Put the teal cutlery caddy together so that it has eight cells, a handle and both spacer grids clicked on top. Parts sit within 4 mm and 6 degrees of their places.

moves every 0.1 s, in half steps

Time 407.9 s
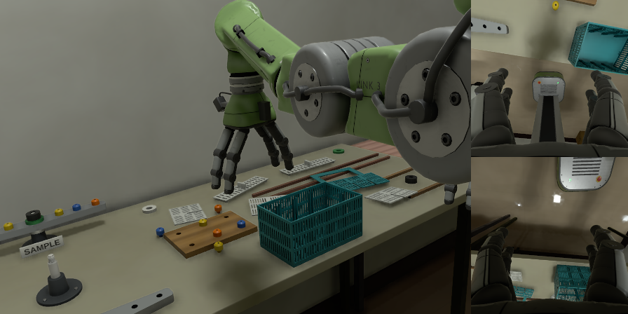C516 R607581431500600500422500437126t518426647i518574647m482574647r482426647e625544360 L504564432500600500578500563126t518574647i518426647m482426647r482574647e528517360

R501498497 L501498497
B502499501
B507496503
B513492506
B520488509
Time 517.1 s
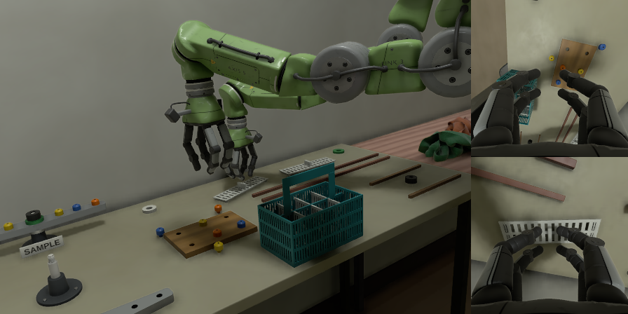C516 R498608559500600500433500426022t518481647i518519647m482519647r482481647e568540527 L482569467503600496434504575029t518523647i518478647m482477646r482523647e547522433

hold
hold
R500496500
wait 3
R501504497503500501500
R499510498
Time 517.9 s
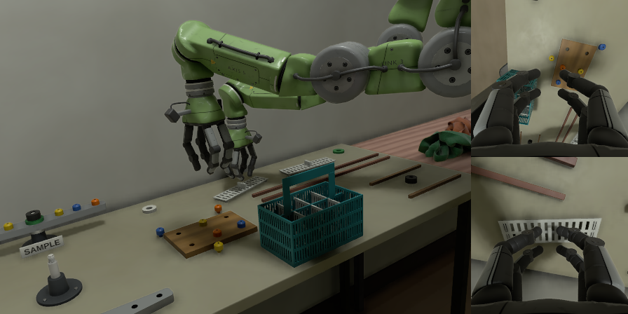C516 R498608560500600500433500426022t518481647i518519647m482519647r482481647e568540527 L482569467503600496434504575029t518523647i518478647m482477646r482523647e547522433

R499520498
R500528500
R502530499
R502526499t500504500i500497500m500497500r500503500
R502516499t500506500i500495500m500495500r500505500
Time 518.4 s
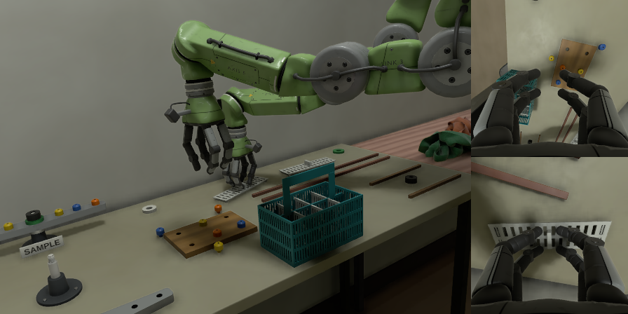C516 R498615560500600501433500426021t518482647i518519647m482519647r482481647e567541527 L482569467503600496434504575029t518523647i518478647m482477646r482523647e547522433

R504508498t500506500i500495500r500505500
Rt500506500i500495500m500495500r500506500
Rt500506500i500495500m500495500r500506500
R501500497t500506500i500495500m500495500r500506500
Rt500506500i500499500m500499500r500506500
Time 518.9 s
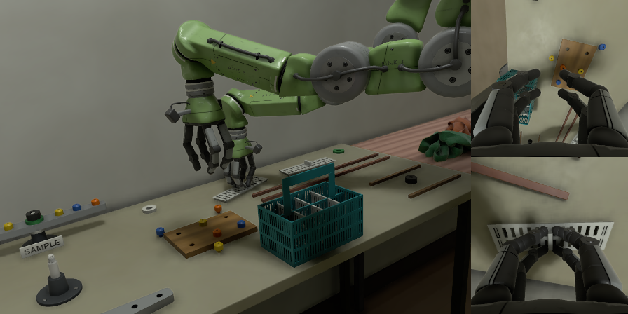C516 R498616560500600501433500426005t518491648i518512647m482512647r482490647e567541527 L482569467503600496434504575029t518523647i518478647m482477646r482523647e547522433

Rt500502500m500501500r500506500
Rt500505498i500494498m500494498r500504498
Rt500509496i500485494m500485494r500510495
Rt500513493i500477490m500478490r500517491
Rt500514492i500477489m500478489r500518490 L501498497
Ri500479489m500480490 L501498488500498500500
R504496498i500480490r500518490 L500498474500494500500
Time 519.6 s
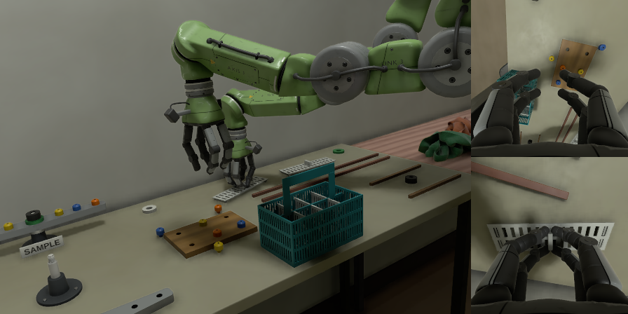C516 R497616560500600501433500426002t519493646i518510646m482510646r482493646e567541527 L481569466503600496434504575029t518523647i518478647m482477646r482523647e547522433

R504494498 L495500443501486502500
R502490499 L492500412501478502500
R501476497 L491502388501474502500
R501456497 L488500377501470502500
R501426497 L487502375501470502500
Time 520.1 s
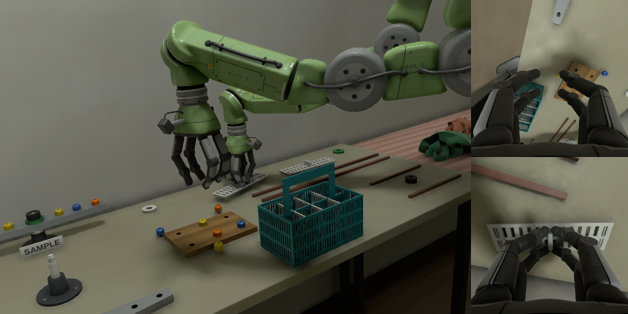C516 R498612560500600501433500426001t519493646i518510646m482510646r482493646e568541527 L479569443502600498420503560029t518523647i518478647m482477646r482523647e550525423

R503404497 L487502375501470502500
R507394486 L488502377501470502500
R515394469499502498500 L487500379501470502500
R528408440499506498500 L489500389501472502500
R539428413500508500500 L490500402501476502500
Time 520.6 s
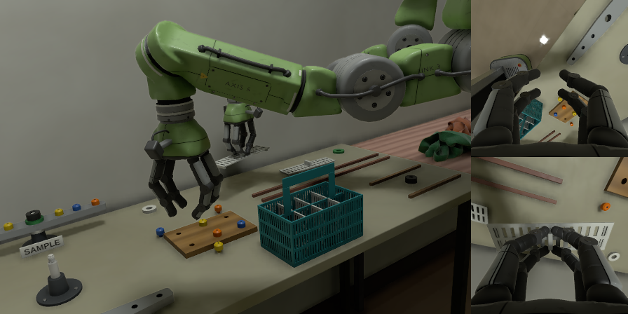C516 R501586553499600501431500427001t519493646i518510646m482510646r482493646e572536523 L474570412501600500407500536029t518523647i518478647m482477646r482523647e549526411

R548454394499508498500 L495500434498484501500
R551472388499508498500 L501500467498492501500
R553482387499510498500 L501498488
R553484387499510498500
R553484387499508498500
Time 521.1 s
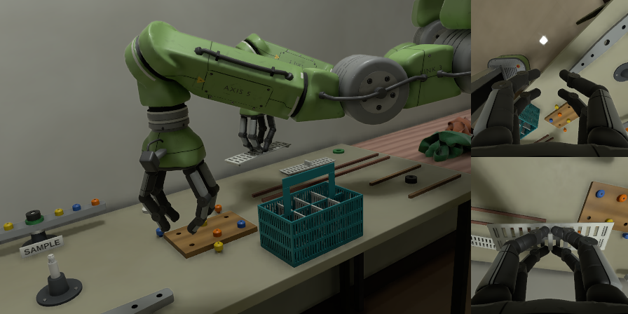C516 R513578525499600502426500433001t519493646i518510646m482510646r482493646e587539511 L474570402500600500404500529029t518523647i518478647m482477646r482523647e548526408

R553484387499508498500
R553482385499510498500
R553482385497510499500
R553482385497510499500
R553484387499508498500
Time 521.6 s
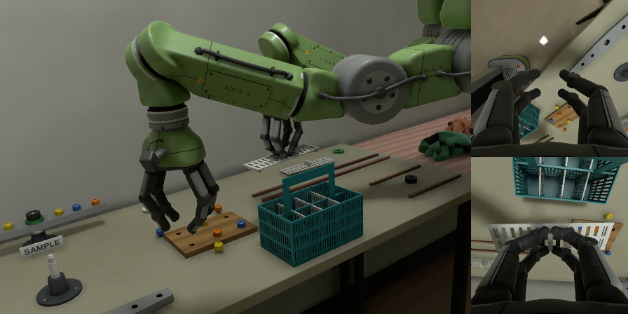C516 R526573495499600502420500440001t519493646i518510646m482510646r482493646e598538505 L473570402500600500404500529029t518523647i518478647m482477646r482523647e548526408

R553484387499508498500
R553482387497510499500
R551482392498510501500
R547486399500508500500
R536492423499506498500
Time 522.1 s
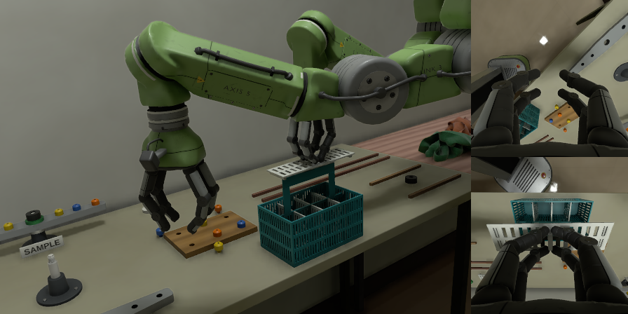C516 R538570469499600503416500446001t519493646i518510646m482510646r482493646e602535501 L473570402500600500404500529029t518523647i518478647m482477646r482523647e548526408

R525504452e500488491
R515530478e507504501
R506556493e510520507
R503572501
R501572502e510536507 Le498498501
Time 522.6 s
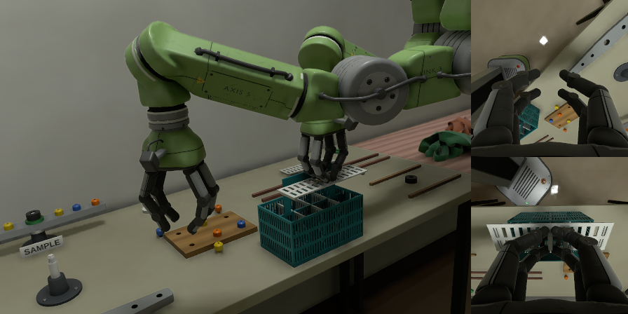C516 R542579460500600503415501447001t519493646i518510646m482510646r482493646e603537501 L473570402500600500404500529029t518523647i518478647m482477646r482523647e548526408

R503554501
R503530501
R503510501 L503498501
hold
hold
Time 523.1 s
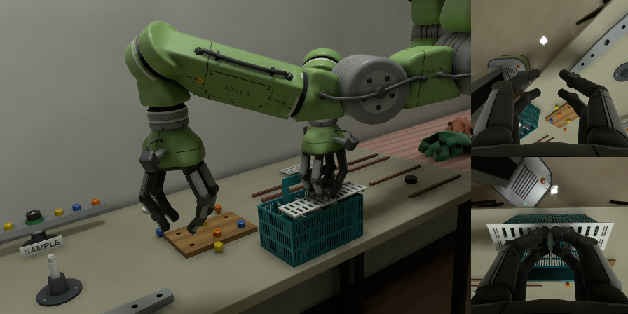C516 R542588460500600502415501447001t519493646i518510646m482510646r482493646e604541502 L473570402500600500404500529029t518523647i518478647m482477646r482523647e548526408

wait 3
R503500503 L502498504
hold
Rt499513494i501479490m501481491r501518491 L502498504
hold
hold
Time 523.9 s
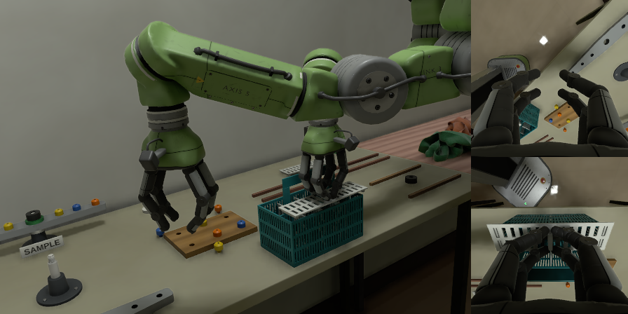C516 R542588460500600502415501447002t519493647i518510646m482510646r482493646e604541502 L473570403500600500404500529029t518523647i518478647m482477646r482523647e548526408

R501500502
R498500505
R496504511498500501500
R495506513
R495506513498502501500
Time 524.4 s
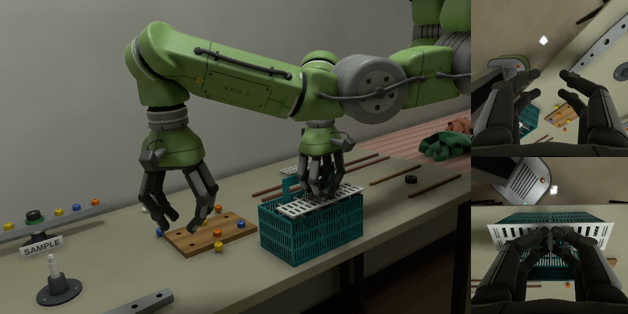C516 R541589462500600501415500447002t518493647i518510646m482510646r482493646e604542503 L473570403500600500404500529029t518523647i518478647m482477646r482523647e548526408

R497504508
R500506504
R501510502
R503512501
R503512501
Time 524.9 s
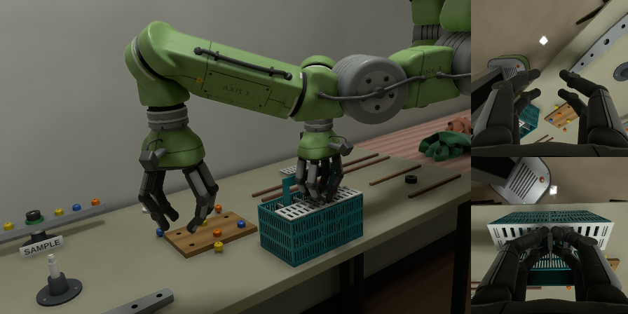C516 R540591463500600501415500448002t519493647i518510646m482510646r482493646e604543503 L473570403500600500404500529029t518523647i518478647m482477646r482523647e548526408

R503514501
R503516501
R503524501501500502500
R503528501t500514493i500480490r500518490
R503530501
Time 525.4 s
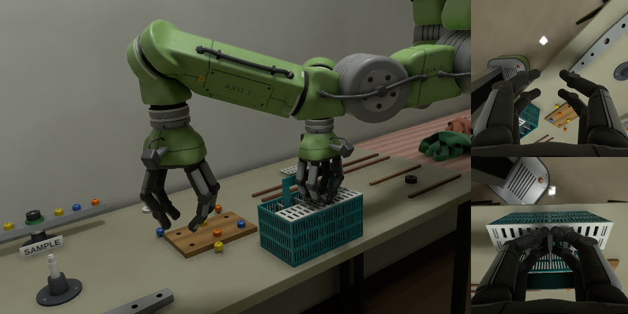C516 R540592463498600500415498448002t518493646i518510646m482510646r482493646e605544503 L474570403500600500404500529029t518523647i518478647m482477646r482523647e548526408

R503530501
hold
hold
R503522501
R503514501t500511496i500485494m500486494r500514494
R503506501t500504499i500495498m500495498r500505498
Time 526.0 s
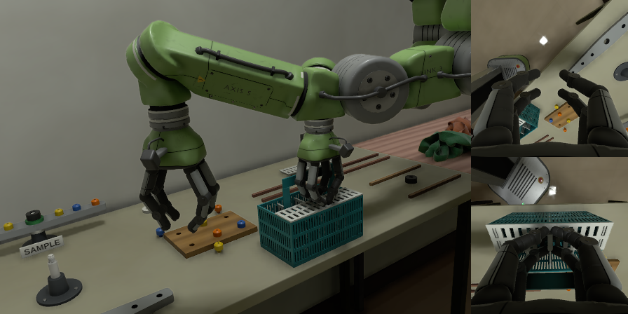C516 R540592463499600500415499447002t519492646i518510646m482509646r482492646e604544503 L473570403500600500404500529029t518523647i518478647m482477646r482523647e548526408

R503498501t500499500i500501500m500501500r500499500
R503498501t500498500i500501500m500501500
R503496501i500502500m500502500r500499500
R504492500t500498500i500502500m500502500r500498500
R503486501t500494500i500506500m500506500r500494500
